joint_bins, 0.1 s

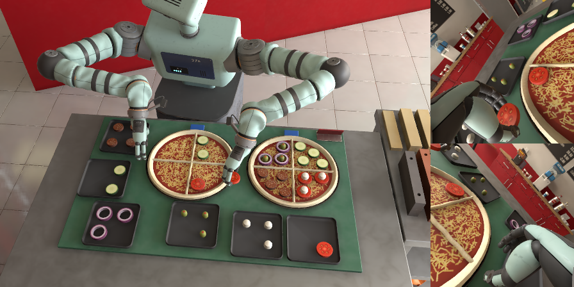R joints 111 57 -79 127 90 -95 118, 500 -53 77, 0 0 -100, 98 18 0, 44, tips 13 11 104, 18 67 105, 3 68 105. L joints 110 93 -90 125 89 -60 66, 536 245 78, 0 0 -100, -96 28 0, 38, tips 13 -14 104, 18 -65 105, 4 -65 105. Torso joints 114. Base. Camera 1321 387 1140, -64 -16 -75, -23 97 -1

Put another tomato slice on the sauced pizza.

127 132 127 124 128 128 130 139 128 128 128 128 128 128 128 128 128 132 120 125 132 125 130 127 74 128 128 128 128 128 128 128 128 128 128 128 128 128
